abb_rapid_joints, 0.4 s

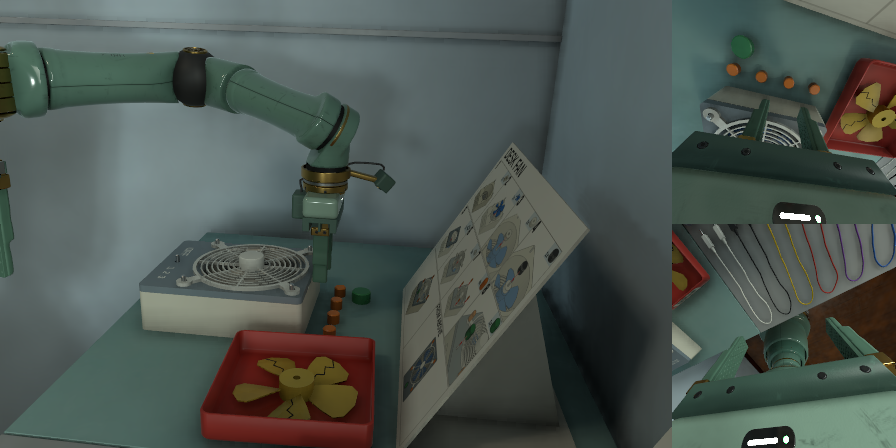R joints 126 29 -98 110 -102 105 -133, 441 -87 1014, 0 0 -100, 0 -100 0, 110. L joints 105 60 -101 84 122 -98 69, 550 407 866, -1 0 -100, 27 -96 0, 40. Torso joints 239. Base. Camera 861 -352 1205, -34 89 -31, 93 37 3
T_ROB_R: MoveAbsJ [126.0,28.5,-97.8,110.3,-102.1,104.7,-133.3], vmax, fine, tool0;
T_ROB_R: g_MoveTo 110.0;
T_ROB_L: MoveAbsJ [104.5,59.7,-101.1,83.8,122.4,-97.7,69.2], vmax, fine, tool0;
T_ROB_L: g_MoveTo 40.0;
Set_torso [239.4];
Set_base [0.0,0.0,0.0];

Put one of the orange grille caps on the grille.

T_ROB_L: MoveAbsJ [99.8,55.9,-100.4,77.4,118.4,-92.6,64.5], vmax, fine, tool0;
Set_base [0.0,-0.1,0.0];
